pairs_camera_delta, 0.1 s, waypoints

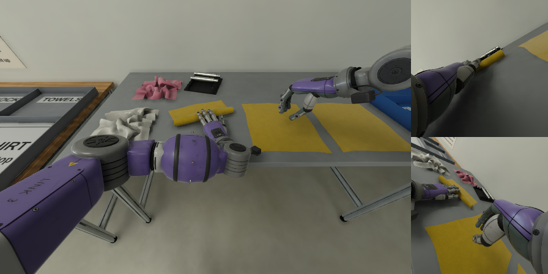R 256 -75 456, -10 58 81, -57 -70 44, 19, tips 15 30 124, 21 64 125, 4 63 125, -13 64 122. L 32 -3 580, -12 21 97, 32 93 -16, 29, tips 56 -104 74, 27 -143 97, 4 -153 102, -16 -145 98. Base. Head 0 46. Camera 1238, 0 -70 -72

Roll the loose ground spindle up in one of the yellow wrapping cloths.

R: position x=-1 y=+0 z=+0 rotation rx=-0.1 ry=+0.0 rz=+0.2 grip=+1 thumb thumb_x=+0 thumb_y=+0 thumb_z=+0 index index_x=+0 index_y=+0 index_z=+0 middle middle_x=+0 middle_y=+0 middle_z=+0 ring ring_x=+0 ring_y=+0 ring_z=+0 | L: position x=-1 y=+3 z=+4 rotation rx=-0.4 ry=-0.1 rz=-0.2 grip=+1 thumb thumb_x=+0 thumb_y=+0 thumb_z=+0 index index_x=+0 index_y=+0 index_z=+0 middle middle_x=+0 middle_y=-1 middle_z=-1 ring ring_x=-2 ring_y=+0 ring_z=-1 | base forward=+0 left=+0 turn_left=+0.0 | head pan=+0.0 tilt=-0.1
